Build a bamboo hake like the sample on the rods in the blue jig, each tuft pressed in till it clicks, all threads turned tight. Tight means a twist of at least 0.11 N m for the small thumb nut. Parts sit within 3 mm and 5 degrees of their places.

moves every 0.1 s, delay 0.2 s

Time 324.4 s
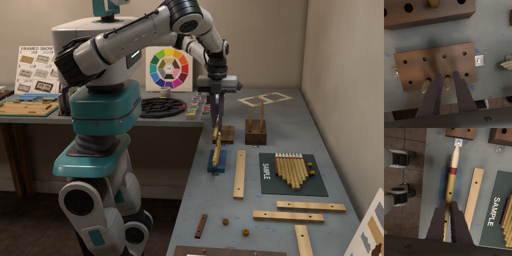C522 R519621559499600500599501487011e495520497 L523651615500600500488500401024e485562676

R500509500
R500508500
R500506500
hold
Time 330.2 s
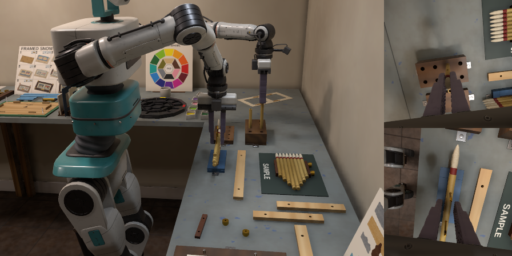C522 R519637559500600500599500488024e498528501 L567616609501600500488500401010e504550651

R501486500 L499492501
R501474500 L500480500
R500464500501501499500 L500470500
R501462500503503496500 L499466499
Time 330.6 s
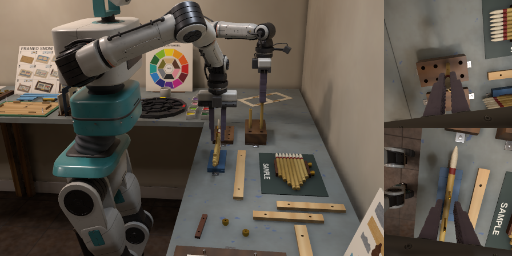C522 R520632559499600499599500488024e497526500 L567614610500600500488500401010e504549652

R504465502505506493500 L498464498499499502500
R507470504508510489500 L495466493497496505500e502482490
R509474504510512486500e480468489 L490472486494492509500
R509476504511513485500 L484482478491488514500
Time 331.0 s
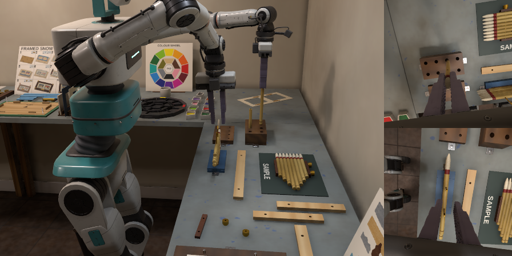C522 R521616560508600506598493480024e493516494 L566599609498600498489498401010e504543650

R509477504512514484500 L480490473488485517500
R510477504512515484500 L479494472487484518500
R509476504512515484500 L479493471486484518500
R508476503512514484500e477478510 L480493470486484519500
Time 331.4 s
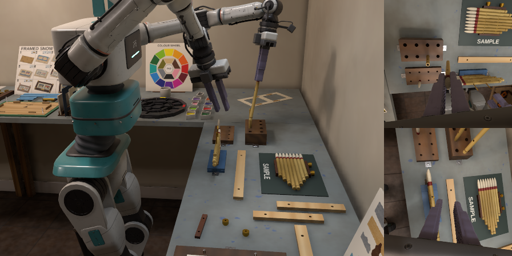C522 R525605561534592519588476458024e483501491 L559592598479596480511482402010e506541644

R508477502511514485500e489491500 L481492471486484519500
R511480503511513486500 L482492471487485518500
R514484504510512487500 L483493474488486516500
R516494505508509490500 L488494481491489512500
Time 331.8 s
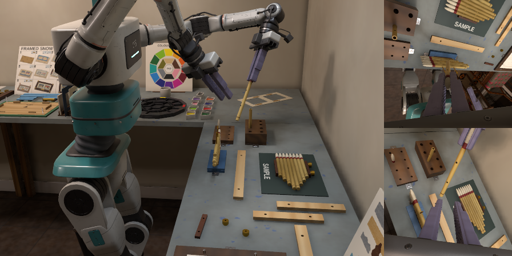C522 R528595563558578524570468436024e473491494 L551588585463580453541469414010e507546643

R518505506505505494500 L493496488494493508500
R519512505502502497500e516514509 L497498494497497504500
R517515504e513512510 L499500498
R511511504e509510506
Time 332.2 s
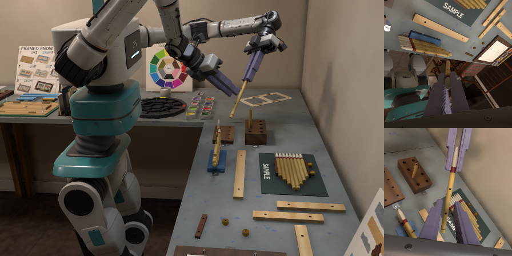C522 R536594565570567525558467426024e478496495 L546586577459567439558467425010e506552648

R506506502
R503502501
R501501500
hold
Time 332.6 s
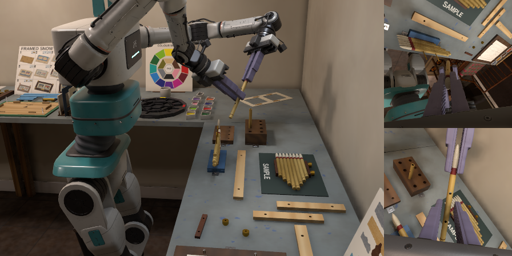C522 R540598567570567525558467426024e482500498 L546586577459567438558467425010e506553648

hold
hold
hold
R499499500
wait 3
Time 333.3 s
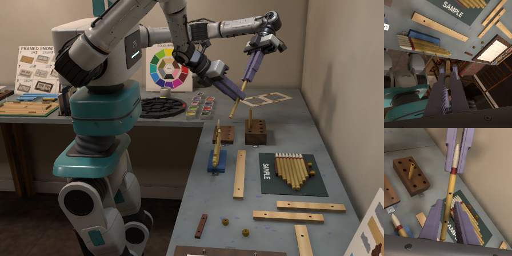C522 R540598567570567525558467426024e482500498 L546586577459567438558467425010e506553648

R500500500500500500476
hold
hold
hold
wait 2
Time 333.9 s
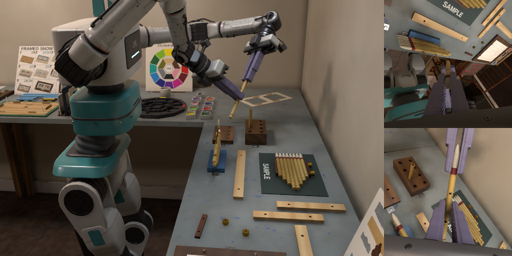C522 R540598567570567525558467426011e482500498 L546586577459567438558467425010e506553648

hold
hold
L500500500500500500514
hold
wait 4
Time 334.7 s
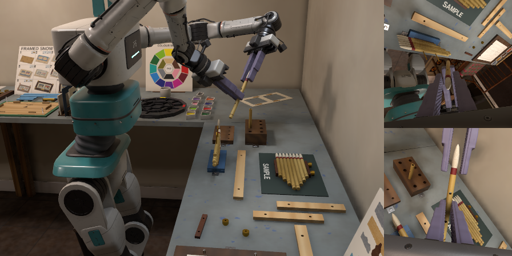C522 R540598567570567525558467426011e482500498 L546586577459567438558467425024e506553648

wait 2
R498503497 L503496504
R495506495 L506491510
R492511492498498502500 L506491517501502498500
R489514491496496505500 L504496523503504495500
R487515492493492510500 L497510529506507492500
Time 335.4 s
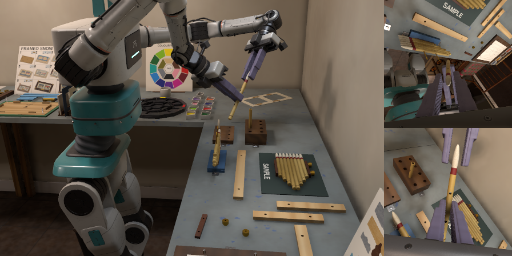C522 R539599566570567525558467426011e483501497 L547584579459567438558467425024e506551647

R486514495490489514500e493492497 L488524532509510489500
R486512498489487516500e497497496 L484533532510512486500
R486511499489486516500e501502496 L482536531510513486500
R486511498488486516500e511514488 L481537531511513486500
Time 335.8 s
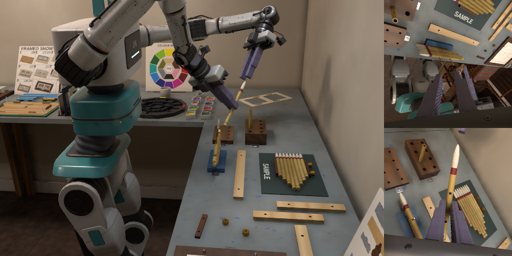C522 R534606562558578524570468437011e481499495 L546588591461577449546468417024e503550653

R484512498488485517500e519526484 L481537531511513485500
R483512497488485518500e520528490 L482538532511513485500
R483511497488485517500 L482538532511513485500
R485511497488485516500 L482537532511513485500
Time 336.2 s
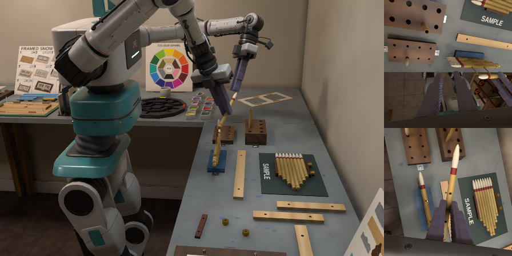C522 R527611561532593518588478459011e486505491 L537604605472591470521476405024e494553667

R486511497489487515500 L482537531511513486500
R490513497492490511500 L485538526509512488500e478503519
R494515498496494506500 L488540520507509491500
R497513499498497503500 L493542512505505494500
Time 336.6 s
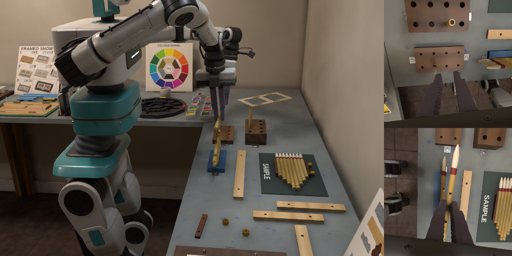C522 R521615560505600504598496481011e493516493 L529621619491599491498491400024e483556678

R500508499 L496543506502502497500
R501505500 L498539502501501499500
L500532501
R500500500 L500522500
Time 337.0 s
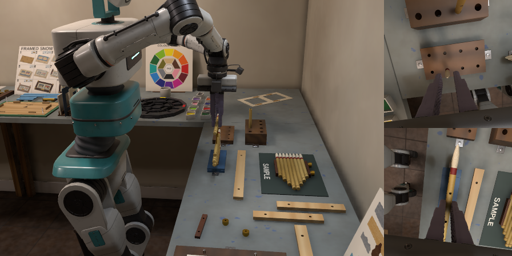C522 R519621559499600500599501488011e495521496 L525640625500600500488500401024e477560682

L500512500
L500505499
hold
hold
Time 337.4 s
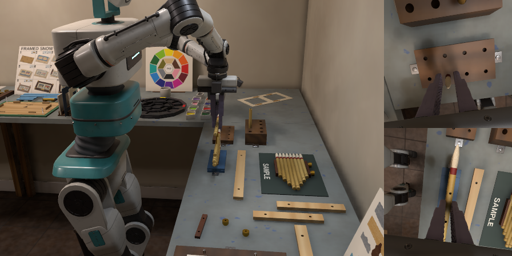C522 R519621559499600500599501487011e495521496 L525651625500600500488500401024e478563681

R500501500 L500499501500500500476
R500502500
R500505500 L500500500
R500507500
R500508500
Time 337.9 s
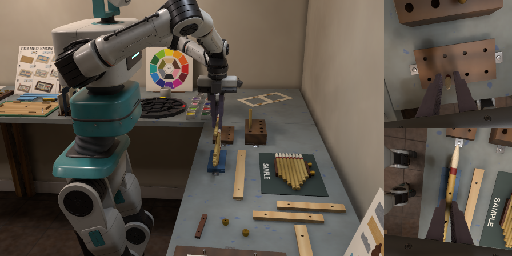C522 R519622559499600500599501487011e495521496 L525651625500600500488500401024e478563681

R500509500
R501508500
R501506500
R500503500
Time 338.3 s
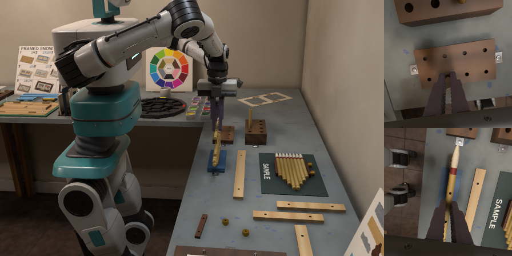C522 R519625559499600500599501487011e496523497 L525651625500600500488500401010e478563681

hold
hold
R500508500 L500496500
R500516500e503504505 L500489500
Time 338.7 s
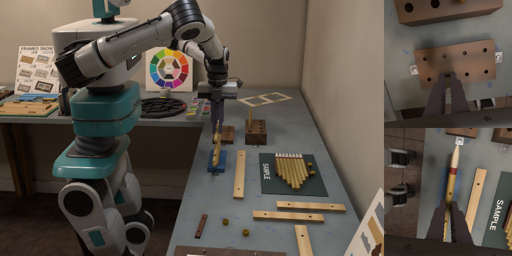C522 R519627559499600500599501487011e496524497 L525651625500600500488500401010e478563681

R500517500e503505505 L502478499
R500512499 L504468498
R499507499 L512463494
R500502500 L522461489
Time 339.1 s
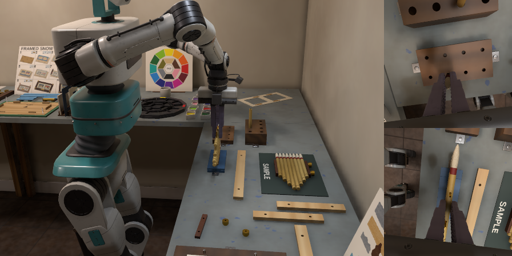C522 R519632559499600500599501487011e497526499 L525645625500600500488500401010e478561681

L531465484
L538469481
L541470480
L539472481
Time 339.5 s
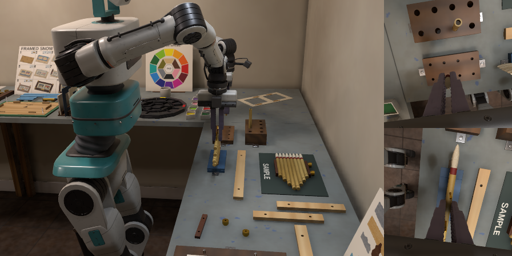C522 R519634559499600500599501487011e498527499 L534629620500600500488500401010e485557677

L534480484
L526489487
L516497492
L507503497
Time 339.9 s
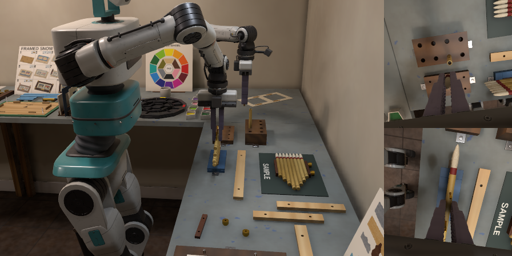C522 R519634559499600500599501487011e498527499 L551617613499600500488500401010e497553664

hold
L500502500
hold
hold
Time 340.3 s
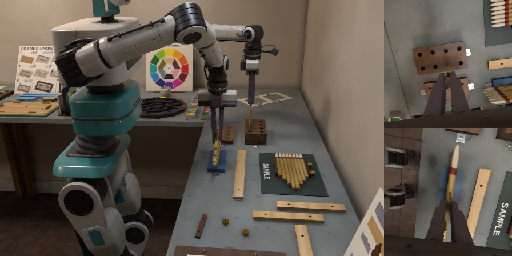C522 R519634559499600500599501487011e498527499 L556617611500600500488500401010e499553660

R500500500500500500513 L500503500
L499506500
L499508500
L500510500
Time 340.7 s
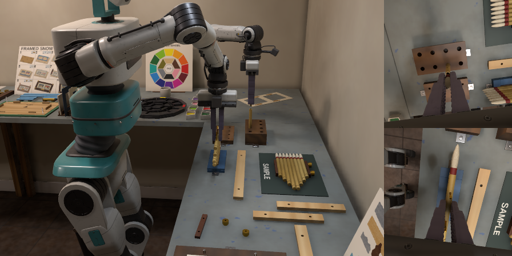C522 R519634559499600500599501487011e498527499 L556618611500600500488500401010e499553660

L500511501
L500510500
L500509500
L500511500
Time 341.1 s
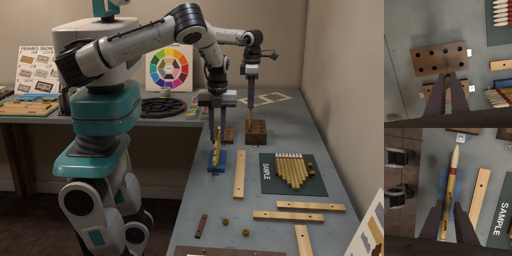C522 R519634559499600500599501487024e498527499 L555622611500600500488500401010e499555660

hold
L499510501
hold
hold
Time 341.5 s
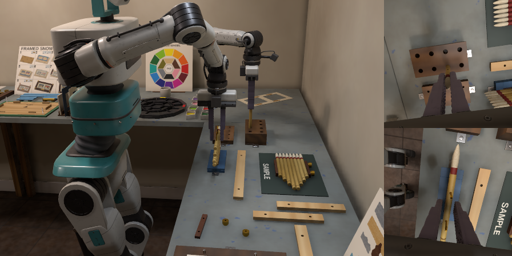C522 R519634559499600500599501487024e498527499 L556623611501600500488500401010e499556660

hold
hold
hold
R502501500
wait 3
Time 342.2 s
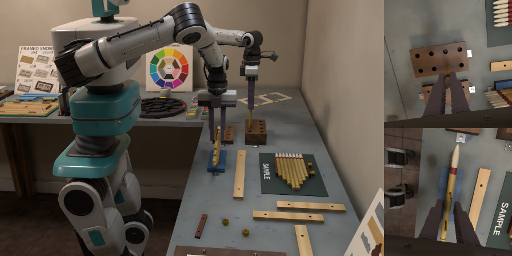C522 R519634559499600500599501487024e498527499 L556623611501600500488500401010e499556660

R501494501 L499502501
R501486501 L500492501
R501476500500501499500 L500480500
R501467500501502498500 L500471499
R502465501504504495500 L499466499
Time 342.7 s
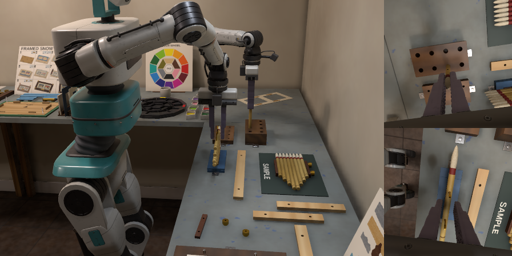C522 R520631559499600500599501487024e497525498 L556622611500600500488500401010e499555660

R505468503506507492500 L499463498499499502500e501480497
R507473504508511488500 L497465492496496505500e504482492
R508476505510513485500 L495470485493492509500e507490487
R509478504511513485500 L492478478490488514500
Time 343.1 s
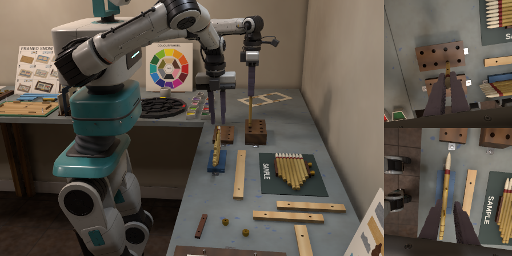C522 R521616560507600505598494481024e493516493 L555607610499600499488499401010e499548660

R510478504512513484500 L490485472488485517500
R509478503512514484500 L489488469487484518500
R508476503512514484500 L489487469487484518500
R508476503511514485500 L490487469487484518500
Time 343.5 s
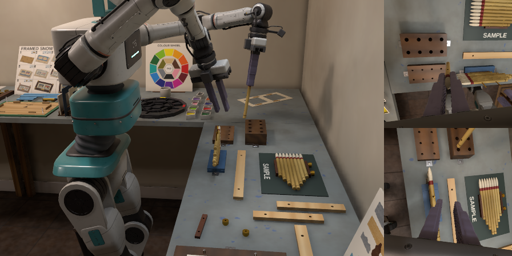C522 R525606562532593518588477459024e483502490 L552596601482597483507484402010e503546653

R509477502511514485500 L491487469486484518500
R511481502511513486500 L492487470487485518500
R513486504510511488500e504504503 L493487472488486516500
R516496505507508491500e511509507 L495491478491489512500
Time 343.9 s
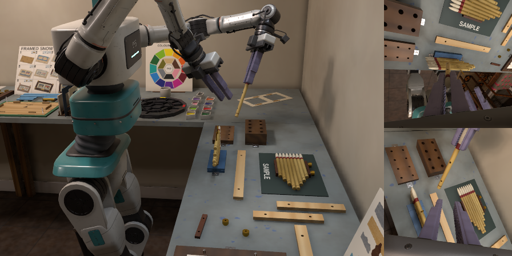C522 R528595563557578524571468437024e473491494 L548590587464583456537470412010e506550648

R518507506504504495500e516514508 L497494488494493508500
R518513506 L499497494497497504500
R516514505
R511510503
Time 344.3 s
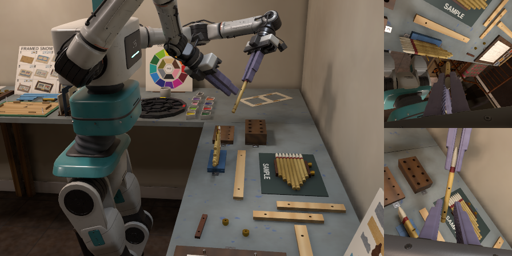C522 R535593565570567525558467426024e477495496 L546586577459568439557467425010e506554647

R506506502
R503502501
hold
hold
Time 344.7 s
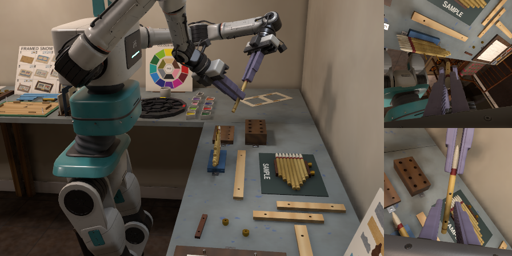C522 R540598567570567525558467426024e482500498 L546586577458567438558467425010e506554647

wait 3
R499500500
hold
R499500500
hold
